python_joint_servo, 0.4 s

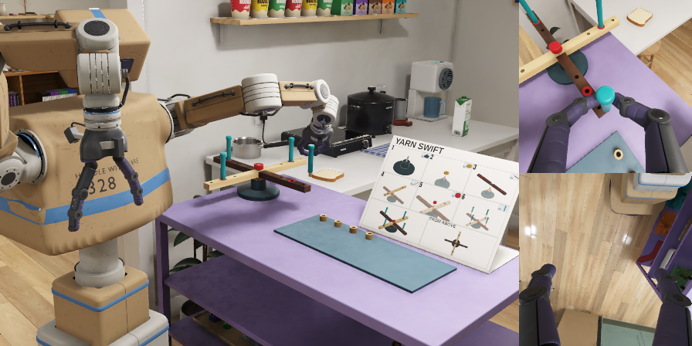R joints 158 21 -137 90 -81 59 48, 373 -289 326, 0 0 -100, 0 100 0, 126, tips 0 -74 146, 0 74 147. L joints 113 -4 101 94 35 42 17, 259 655 199, -45 52 -72, 75 66 0, 10, tips 0 14 145, 0 -13 146. Torso joints 432. Base. Camera 1128 -962 705, -52 80 -30, 83 55 1
right.servo_j([2.766, 0.359, -2.397, 1.574, -1.408, 1.026, 0.832])
right.gripper.move(0.126)
right.move_thumb(0.000, -0.074, 0.146)
right.move_index(0.000, 0.074, 0.147)
left.servo_j([1.972, -0.066, 1.755, 1.633, 0.614, 0.739, 0.299])
left.gripper.move(0.010)
left.move_thumb(0.000, 0.014, 0.145)
left.move_index(0.000, -0.013, 0.146)
torso.move(0.432)
base.move(0.000, 0.000, 0.000)

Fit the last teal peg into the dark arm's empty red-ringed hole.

right.servo_j([2.765, 0.358, -2.398, 1.572, -1.408, 1.027, 0.831])
left.servo_j([1.938, -0.054, 1.717, 1.811, 0.563, 0.630, 0.230])
left.gripper.move(0.000)
left.move_thumb(0.000, 0.002, 0.140)
left.move_index(0.000, 0.004, 0.138)
